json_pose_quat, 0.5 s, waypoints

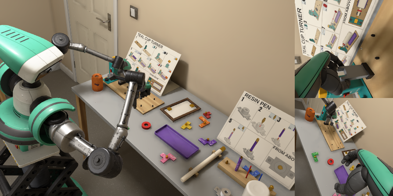R 401 -300 309, 1 0 -100, 81 58 0, 56, tips 15 11 124, 23 82 125, 6 82 125, -10 40 66, -21 39 60. L 682 197 103, 2 62 -79, -100 2 -1, 19, tips 14 -26 124, 15 -73 125, 6 -45 63, -10 -43 56, -22 -42 51. Base. Camera -228 -1032 1068, 54 58 -61, 76 -65 6
{"right": {"position": [0.401, -0.300, 0.309], "rotation": [0.004, 0.458, 0.889, 0.001], "gripper": 0.056, "thumb": [0.015, 0.011, 0.124], "index": [0.023, 0.082, 0.125], "middle": [0.006, 0.082, 0.125], "ring": [-0.010, 0.040, 0.066], "little": [-0.021, 0.039, 0.060]}, "left": {"position": [0.682, 0.197, 0.103], "rotation": [0.237, -0.663, 0.674, 0.224], "gripper": 0.019, "thumb": [0.014, -0.026, 0.124], "index": [0.015, -0.073, 0.125], "middle": [0.006, -0.045, 0.063], "ring": [-0.010, -0.043, 0.056], "little": [-0.022, -0.042, 0.051]}, "base": [0.000, 0.000, 0.000]}

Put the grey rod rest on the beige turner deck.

{"right": {"gripper": 0.057}, "left": {"position": [0.681, 0.196, 0.095], "gripper": 0.003, "thumb": [0.019, -0.066, 0.105], "index": [0.023, -0.027, 0.102], "ring": [-0.010, -0.044, 0.056]}}
